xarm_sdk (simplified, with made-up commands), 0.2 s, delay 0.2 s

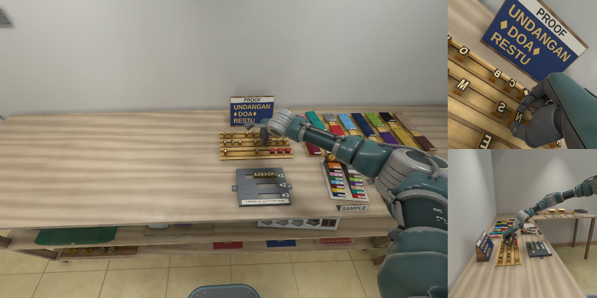R 660 -200 40, 0 0 -100, 100 -4 0, 6, tips 15 31 124, 16 60 125, 6 44 73, -10 40 65, -21 39 58. Base. Camera 130 -8 651, 62 -3 -78, -5 -100 0
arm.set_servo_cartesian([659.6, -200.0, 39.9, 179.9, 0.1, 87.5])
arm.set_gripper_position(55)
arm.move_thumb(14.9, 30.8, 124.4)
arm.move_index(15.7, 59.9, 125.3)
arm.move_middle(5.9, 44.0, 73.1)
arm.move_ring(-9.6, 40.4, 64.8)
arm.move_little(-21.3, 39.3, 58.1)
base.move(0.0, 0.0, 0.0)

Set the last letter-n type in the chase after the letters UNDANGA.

arm.set_servo_cartesian([646.8, -194.3, 62.7, 179.0, 0.0, 87.5])
arm.set_gripper_position(0)
arm.move_thumb(15.9, 43.8, 120.4)
arm.move_index(17.6, 48.9, 122.0)
arm.move_middle(5.9, 44.1, 68.7)
arm.move_ring(-9.5, 40.3, 60.8)
arm.move_little(-19.9, 38.9, 53.9)
